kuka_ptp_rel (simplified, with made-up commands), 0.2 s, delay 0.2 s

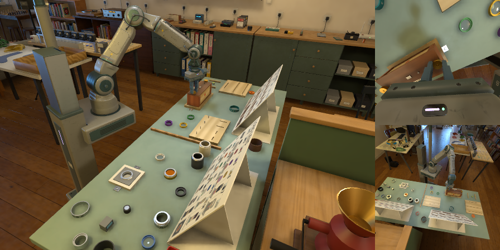R joints 4 34 -46 99 28 59 36, 466 -311 112, 0 0 -100, -99 10 0, 23. Torso joints 489. Base. Camera -489 -1122 680, 63 56 -54, 68 -74 2

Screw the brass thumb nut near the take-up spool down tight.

PTP_REL {A1 -3.40, A2 3.10, A3 -6.25, A4 -0.03, A5 5.00, A6 2.56, A7 20.99}
GRIP(0.0)
